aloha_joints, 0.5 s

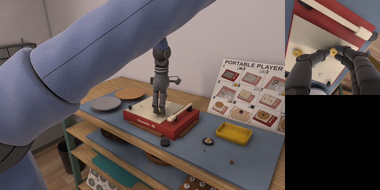R joints 130 32 -130 115 -61 23 -36, 701 -183 88, -1 0 -100, -92 -39 0, 14, tips 0 -19 176, 15 17 177, -15 18 177. Torso joints 565. Base. Camera 29 -657 506, 69 61 -39, 65 -76 -3
[2.262, 0.559, -2.270, 2.000, -1.071, 0.404, -0.633, 0.09, 0.000, -0.019, 0.176, 0.015, 0.017, 0.177, -0.015, 0.018, 0.177, 0.565, 0.000, 0.000, 0.000]

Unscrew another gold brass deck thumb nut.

[2.316, 0.519, -2.358, 2.009, -0.981, 0.430, -1.586, 0.00, 0.000, -0.012, 0.173, 0.015, 0.014, 0.175, -0.015, 0.014, 0.176, 0.565, 0.000, 0.000, 0.000]
